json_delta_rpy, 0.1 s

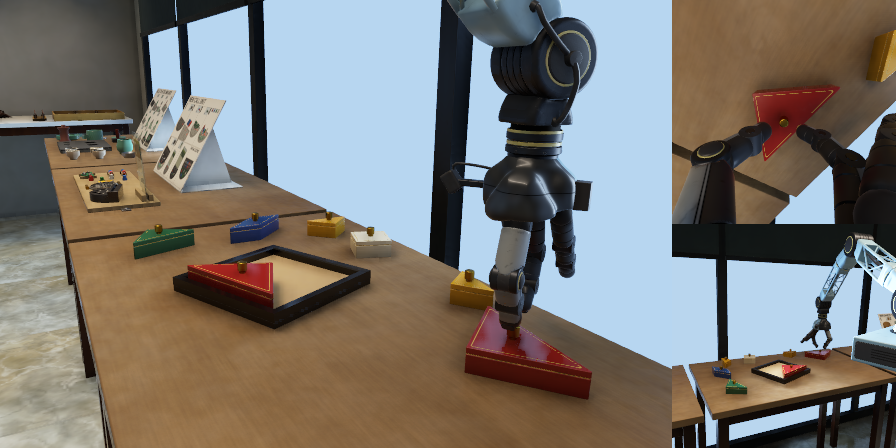R 731 -405 83, -1 0 -100, 98 17 -1, 33, tips 0 -29 176, 30 124 158, 0 27 178, -30 124 158. Camera 121 -668 346, 71 65 -26, 68 -74 0

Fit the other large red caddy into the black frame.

{}
